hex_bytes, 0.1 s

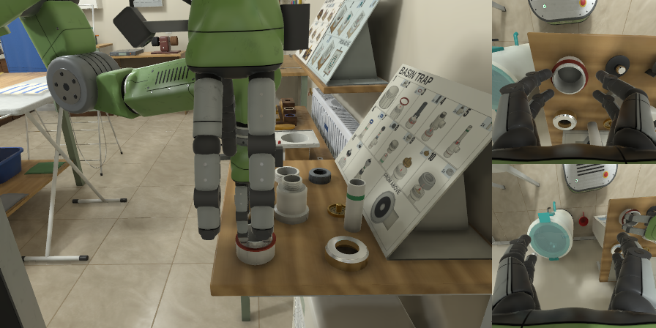R -7 130 277, 0 100 0, 5 0 100, 126, tips 18 -74 147, 18 74 147, -18 74 147, -18 -74 147. L 5 332 515, 1 100 0, 2 0 100, 66, tips 18 41 146, 18 -41 147, -18 -41 146, -18 41 146. Base. Camera 394, -1 40 92, 100 3 0

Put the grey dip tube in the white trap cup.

80080080080080080000080080080080080080080080080080080080081A906794800800800A738007D88018008218008008238008007DC800800800800
